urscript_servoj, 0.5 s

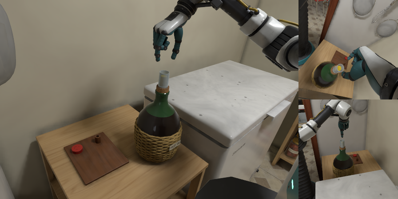R joints 30 78 100 113 -94 -44, 403 -433 416, 1 2 -100, 43 90 2, 31, tips 15 15 125, 15 80 126, 6 43 78, -10 40 66, -22 39 60. Torso joints 348. Base. Camera 146 148 608, 41 -77 -49, -86 -50 7
servoj([0.5221, 1.3627, 1.7425, 1.9770, -1.6364, -0.7740])
rq_move(173)
set_thumb([0.015, 0.015, 0.125])
set_index([0.015, 0.080, 0.126])
set_middle([0.006, 0.043, 0.078])
set_ring([-0.010, 0.040, 0.066])
set_little([-0.022, 0.039, 0.060])
set_torso([0.348])
set_base([0.000, 0.000, 0.0000])

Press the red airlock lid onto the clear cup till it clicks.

rq_move(1)
set_thumb([0.015, -0.012, 0.122])
set_index([0.024, 0.106, 0.124])
set_middle([0.006, 0.107, 0.125])
set_ring([-0.010, 0.040, 0.065])
set_little([-0.021, 0.040, 0.059])
